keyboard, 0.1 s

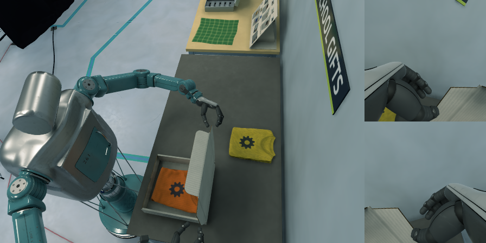R -85 921 172, 42 37 83, 89 0 -45, 31, tips 16 24 124, 21 70 125, 4 70 125. L 14 920 611, 2 38 -93, -100 0 -2, 27, tips 15 -26 125, 21 -67 126, 4 -69 125. Base. Camera 1230, -11 82 57, 99 13 0

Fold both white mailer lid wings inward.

R> d2 f3 w7 x7 thumb 0 2 0 index 0 -2 0 middle 0 -1 0 L> a1 f3 s7 x3 thumb 0 -2 -1 index 0 2 0
